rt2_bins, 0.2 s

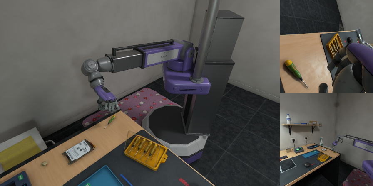R 457 516 72, 14 40 -91, -94 34 0, 13, tips 18 25 104, 17 70 105, 7 36 87, -9 32 78, -18 32 70. Camera 282 1109 625, 3 -81 -58, -100 -4 1

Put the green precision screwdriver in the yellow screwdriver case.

0 127 123 119 128 128 126 218 128 128 128 128 128 128 128 128 128 128 128 128 128 128 128
